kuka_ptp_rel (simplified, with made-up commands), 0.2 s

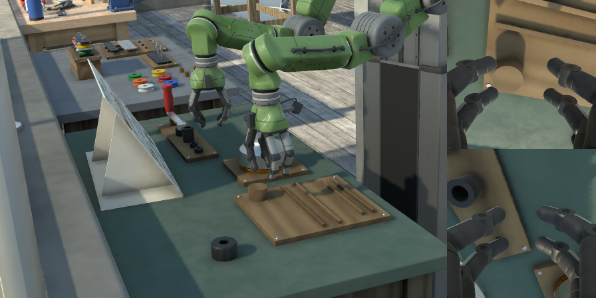R joints 11 -21 40 89 128 138 -27, 397 -264 80, 1 0 -100, -80 60 -1, 30, tips 18 -23 146, 18 23 146, -18 23 146, -18 -22 146. L joints -8 -1 52 46 139 120 48, 530 132 86, 1 0 -100, 15 99 0, 50, tips 18 33 146, 18 -33 146, -18 -33 147, -18 33 147. Torso joints 809. Base. Camera 1501 1291 686, -56 -76 -34, -79 61 -7

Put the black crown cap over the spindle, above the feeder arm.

R: PTP_REL {A1 0.16, A2 -0.45, A3 0.15, A4 0.44, A5 0.02, A6 0.05, A7 -0.18}
R: GRIP(29.6)
L: PTP_REL {A1 -0.10, A2 -0.67, A3 0.52, A4 0.48, A5 -0.22, A6 0.30, A7 -0.07}
L: GRIP(50.1)
SET_base({forward 38.3, left 17.7, turn_left -0.10})
